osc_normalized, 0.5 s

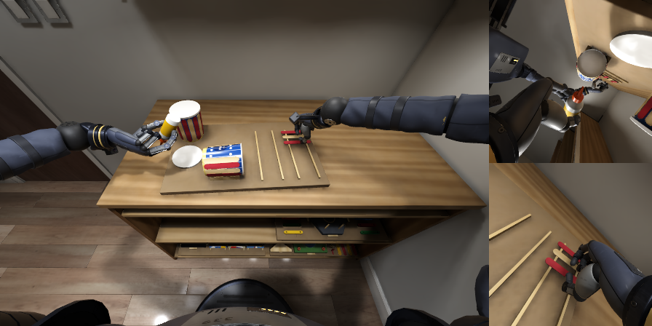R 653 -198 49, 2 1 -100, 99 17 2, 7, tips 18 31 106, 18 63 108, 6 43 74, -10 40 66, -21 39 59. L 522 226 192, 64 -75 15, 67 64 38, 29, tips 15 -23 125, 24 -67 125, 6 -69 126, -10 -43 55, -22 -42 50. Base. Head 1 50. Camera 128 2 520, 64 1 -77, 2 -100 0

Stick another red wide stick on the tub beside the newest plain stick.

[0.005, -0.009, -0.068, 0.000, 0.000, 0.000, 0.85, 0.000, 0.000, 0.000, 0.000, 0.000, 0.000, 0.000, 0.000, 0.000, 0.000, 0.000, 0.000, 0.000, 0.000, 0.000, 0.000, 0.000, 0.000, 0.000, 0.000, 0.000, 0.70, 0.000, 0.000, 0.000, 0.000, 0.000, 0.000, 0.000, 0.000, 0.000, 0.000, 0.000, 0.000, 0.000, 0.000, 0.000, 0.000, 0.000, 0.000, 0.000, 0.000]
